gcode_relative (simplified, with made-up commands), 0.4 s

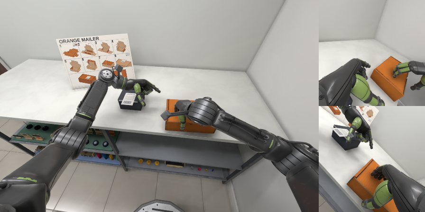R 474 -36 881, 10 3 -99, 96 25 11, 75, tips 15 1 124, 21 92 125, 4 92 125, -12 93 122, -28 94 107. L 567 105 912, -39 -70 -59, -87 49 0, 72, tips 16 12 123, 15 -106 124, 6 -44 74, -10 -40 66, -21 -39 60. Base. Head 7 46. Camera 102 11 1337, 69 8 -72, 12 -99 0

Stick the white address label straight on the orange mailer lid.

T1 G91 G1 X6.9 Y-14.0 Z46.2 A-0.1 B0.7 C5.9 S74.0
T1 M100 (middle) 0.0 9.0 -1.0
T2 G91 G1 X-23.7 Y23.1 Z0.4 A2.5 B-12.9 C8.7 S41.9
T2 M100 (thumb) -0.7 -21.3 1.9
T2 M100 (index) 0.1 20.4 2.0
